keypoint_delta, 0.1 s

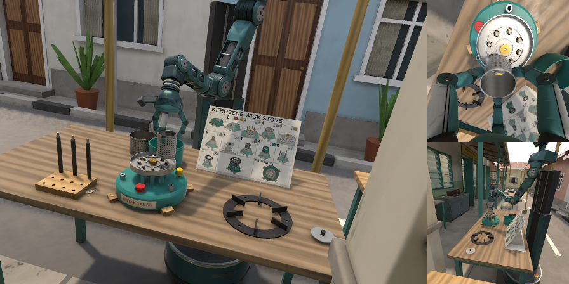R -119 360 936, 1 100 0, 11 -1 99, 59, tips 0 -37 152, 33 19 152, -33 19 152. Base. Camera 595, 4 36 93, 99 -12 0

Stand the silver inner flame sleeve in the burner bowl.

R500500500501499515498499485t500518495i480488493m520487493 B518499456
